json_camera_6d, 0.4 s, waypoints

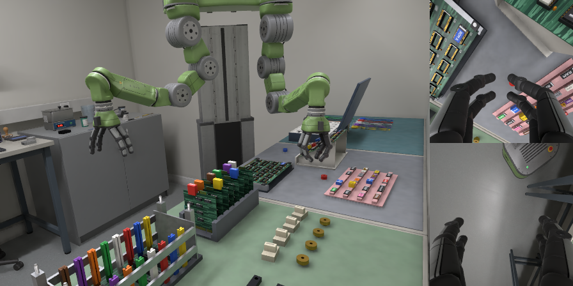R -381 28 1103, 6 96 26, 92 4 -39, 126, tips 18 -74 147, 18 74 147, -18 74 147, -18 -74 147. L 358 50 1083, 1 98 20, 100 -3 8, 20, tips 18 18 146, 18 -18 147, -18 -18 146, -18 18 146. Base. Camera 425, -6 -96 -26
{"right": {"position": [-0.381, 0.028, 1.103], "rotation": [0.383, -0.263, 0.885, 0.921, 0.043, -0.386], "gripper": 0.126, "thumb": [0.018, -0.074, 0.147], "index": [0.018, 0.074, 0.147], "middle": [-0.018, 0.074, 0.147], "ring": [-0.018, -0.074, 0.147]}, "left": {"position": [0.358, 0.050, 1.083], "rotation": [-0.089, -0.193, 0.977, 0.996, -0.031, 0.084], "gripper": 0.020, "thumb": [0.018, 0.018, 0.146], "index": [0.018, -0.018, 0.147], "middle": [-0.018, -0.018, 0.146], "ring": [-0.018, 0.018, 0.146]}, "base": [0.000, 0.000, 0.000]}

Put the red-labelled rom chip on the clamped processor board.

{"right": {"position": [-0.381, 0.028, 1.103], "rotation": [0.379, -0.264, 0.887, 0.923, 0.038, -0.383], "gripper": 0.126, "thumb": [0.018, -0.074, 0.147], "index": [0.018, 0.074, 0.147], "middle": [-0.018, 0.074, 0.147], "ring": [-0.018, -0.074, 0.147]}, "left": {"position": [0.445, 0.056, 1.043], "rotation": [-0.790, -0.103, 0.605, 0.610, -0.242, 0.755], "gripper": 0.020, "thumb": [0.018, 0.018, 0.146], "index": [0.018, -0.018, 0.146], "middle": [-0.018, -0.018, 0.146], "ring": [-0.018, 0.018, 0.146]}, "base": [0.000, 0.000, 0.000]}
